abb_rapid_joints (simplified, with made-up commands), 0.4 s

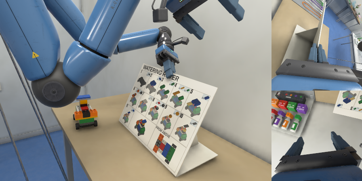R joints 4 12 141 0 -98 -32, 551 -249 456, 81 -6 -58, -25 86 -44, 94. L joints -4 31 71 52 -103 133, 580 9 266, -16 -76 -63, -84 -23 49, 7. Torso joints 786. Base. Camera 225 -654 449, 29 90 -32, 95 -30 3
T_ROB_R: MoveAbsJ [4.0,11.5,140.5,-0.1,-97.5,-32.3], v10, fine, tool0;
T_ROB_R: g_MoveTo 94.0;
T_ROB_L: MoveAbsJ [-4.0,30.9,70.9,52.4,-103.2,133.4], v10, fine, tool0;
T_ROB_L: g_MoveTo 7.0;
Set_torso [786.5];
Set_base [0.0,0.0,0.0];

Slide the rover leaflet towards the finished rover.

T_ROB_R: MoveAbsJ [4.0,11.5,140.6,-0.1,-97.5,-32.3], v10, fine, tool0;
T_ROB_L: MoveAbsJ [-1.3,29.4,71.9,52.7,-105.1,131.4], v80, fine, tool0;
T_ROB_L: g_MoveTo 0.4;
